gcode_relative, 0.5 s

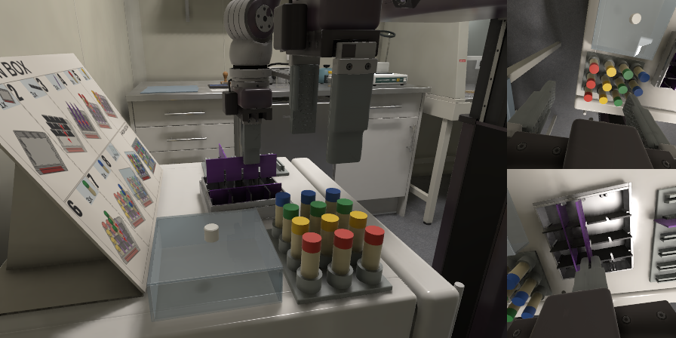R 470 43 93, 0 0 -100, 6 -100 0, 1. L 449 300 196, 0 0 -100, 0 -100 0, 94. Base. Camera 577 602 276, -18 -92 -34, -98 20 0

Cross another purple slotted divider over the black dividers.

T1 G91 G1 X0.1 Y0.1 Z-13.4 A0.0 B-0.7 C0.0 S0.4
